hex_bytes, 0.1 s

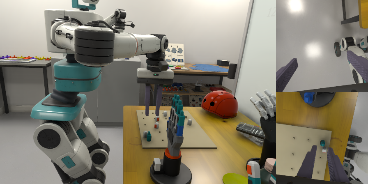R 69 294 704, 0 100 0, -100 0 -7, 28. L -119 157 1349, 0 100 0, 5 0 -100, 128. Base. Camera 432, 1 29 96, 100 -5 0

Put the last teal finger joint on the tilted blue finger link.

7DB8098B5800800800C82800800800800800800000800800800
